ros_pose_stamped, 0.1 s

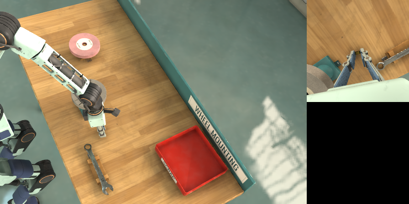R 422 -282 30, 13 -7 -99, -39 -92 2, 20. Camera 108 -882 1324, 38 40 -83, 84 -53 13
pose: {position: {x: 0.4217, y: -0.2823, z: 0.0301}, orientation: {x: 0.978, y: -0.196, z: 0.070, w: 0.023}}
gripper: {position: 0.0204}

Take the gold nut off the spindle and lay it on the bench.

pose: {position: {x: 0.4239, y: -0.2830, z: 0.0321}, orientation: {x: 0.986, y: -0.160, z: -0.035, w: 0.017}}
gripper: {position: 0.0000}
